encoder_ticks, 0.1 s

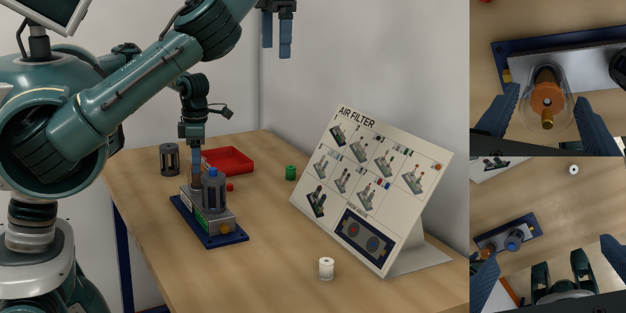R joints 124 4 -86 52 -66 115 -126, 479 -27 477, 0 0 -100, 0 -100 0, 110. L joints 84 65 -91 128 -96 87 -127, 351 244 132, 0 0 -100, -18 -98 0, 60. Torso joints 451. Base. Camera 156 -1096 674, 20 91 -36, 98 -22 -1
3456,2098,1073,2637,1299,3359,615,110,3007,2788,1009,3503,960,3032,602,60,451,0,0,2048

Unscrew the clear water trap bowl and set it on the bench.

3456,2099,1073,2638,1299,3358,616,110,3000,2788,1017,3503,959,3035,716,20,451,0,0,2048
